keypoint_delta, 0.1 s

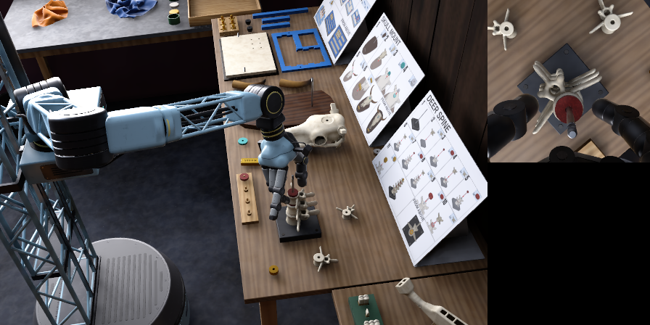R 53 1043 1028, 24 95 -20, -61 -1 -79, 55, tips 0 -43 176, 30 125 157, 0 35 178, -30 -25 119. Base. Camera 2041, -5 67 74, 100 8 0

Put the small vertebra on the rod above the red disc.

R510454480499500517512500498t500500500i500502497m500500500r500500501 B500500500
